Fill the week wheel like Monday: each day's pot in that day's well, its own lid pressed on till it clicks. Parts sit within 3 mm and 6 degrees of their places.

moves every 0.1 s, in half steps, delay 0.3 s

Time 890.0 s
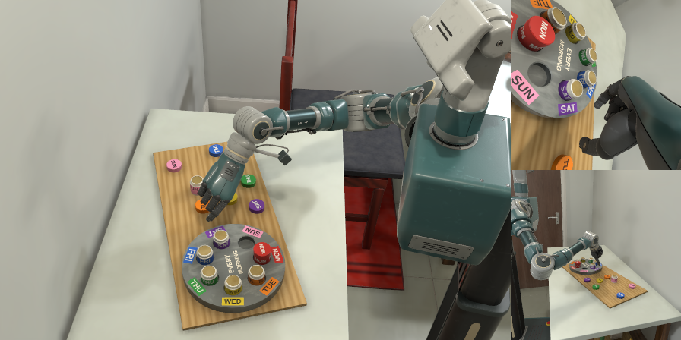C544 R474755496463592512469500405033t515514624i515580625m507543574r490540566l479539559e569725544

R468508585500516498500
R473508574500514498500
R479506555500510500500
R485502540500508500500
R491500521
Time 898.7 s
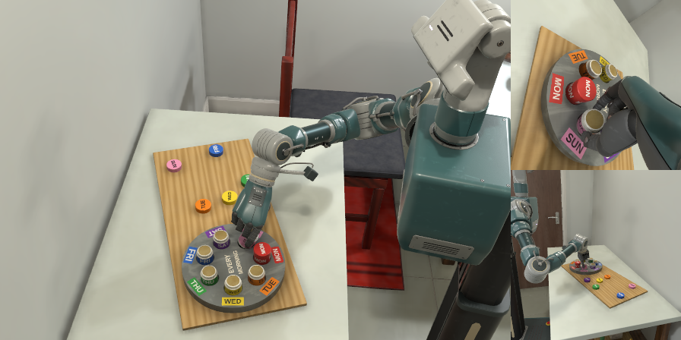C544 R498762473485599504477501403020t516522624i515571625m507544563r490541557l478541551e571729541

R492496498496498470500
R492498498496500472500
R492500500498500475500
R492500500499500479500
R496500499501500488500
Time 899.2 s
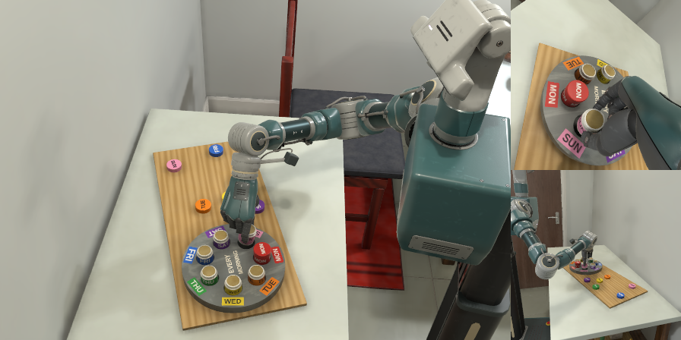C544 R497760474510600501478503403020t515522624i515571625m507545562r490542556l478542551e561728538

hold
hold
R500500498500500500500
R499502496499500496500
R499506496497500493500
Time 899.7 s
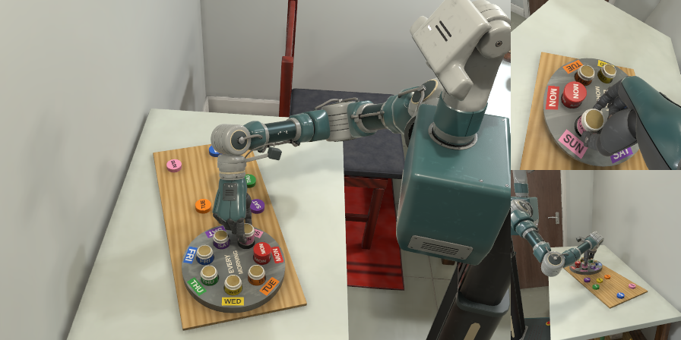C544 R496760474522598500478505403020t515522624i515571625m507545562r490542556l478542551e557727536

R501508496497500495500
R503510497
R503510497
R500512498
R500514498
